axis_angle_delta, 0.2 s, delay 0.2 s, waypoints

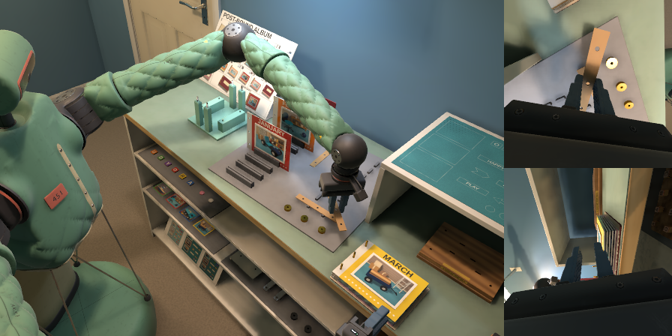R 1023 -174 874, 59 81 0, 12 -9 -99, 22. L 901 122 891, 0 0 -100, -95 -31 0, 19. Base. Camera 821 -704 1758, -14 73 -67, 98 20 1

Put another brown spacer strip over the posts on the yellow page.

right position: -0.3 -0.4 -0.2; rotation: 0.57 -0.82 -0.04 0.4
left position: 2.5 -4.6 0.1; rotation: -0.01 -0.01 -1.00 17.8; gripper: 0.0
